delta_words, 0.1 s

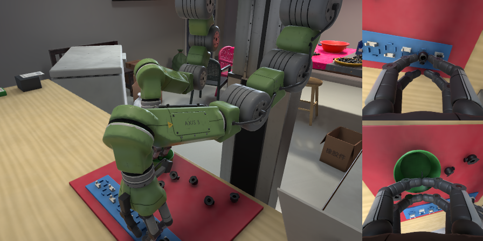R -84 456 647, 3 96 -27, 67 -22 -71, 0, tips 18 -6 131, 18 5 131, -18 6 131, -18 -6 131. L -72 458 384, 4 100 5, 79 0 -62, 16, tips 18 17 147, 18 -16 147, -18 -11 144, -18 11 145. Base. Camera 508, 0 45 89, 100 0 0

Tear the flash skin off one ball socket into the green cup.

R right 0t500497500i500503500m500502500r500498500 L left 1 down 11 tipnear 1 tipleft 1 close 16t500494498i499508497m500500500r500500499 B500500500
